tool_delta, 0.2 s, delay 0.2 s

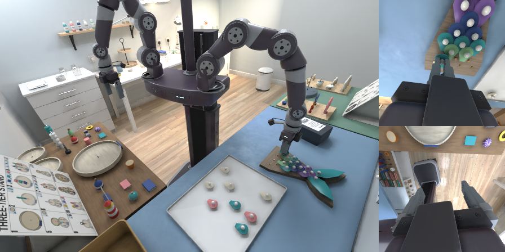R -433 389 885, 0 100 0, -83 0 56, 94. L 418 631 638, 0 100 0, -73 0 -69, 12. Base. Camera 1489, -4 58 81, 100 8 0

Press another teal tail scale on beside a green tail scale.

R500500500 L500500517500500500488 B500500500
